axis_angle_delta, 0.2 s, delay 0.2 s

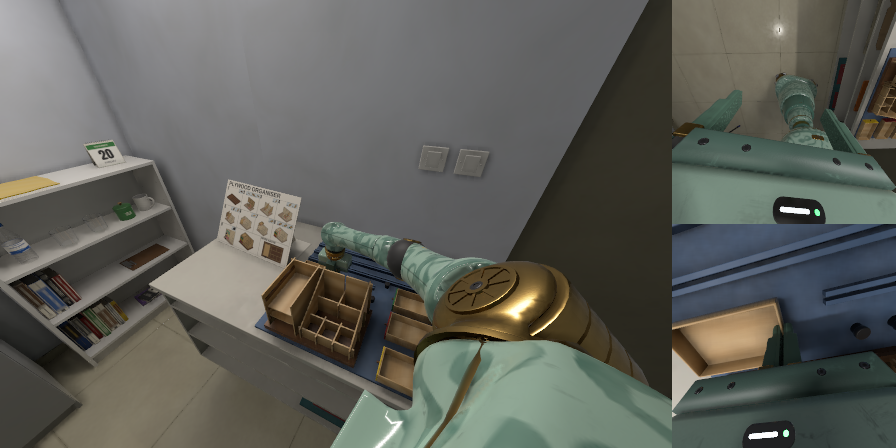R 469 -535 31, 0 -1 -100, -97 -26 0, 2. L 402 219 461, 0 0 -100, 0 -100 0, 110. Base. Head -51 33. Camera 95 -70 663, 52 -66 -54, -78 -62 0

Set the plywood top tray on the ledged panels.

right position: 0.0 0.0 1.2; rotation: 0.00 -0.01 -1.00 0.7; gripper: 0.0
left position: 0.0 0.0 0.0
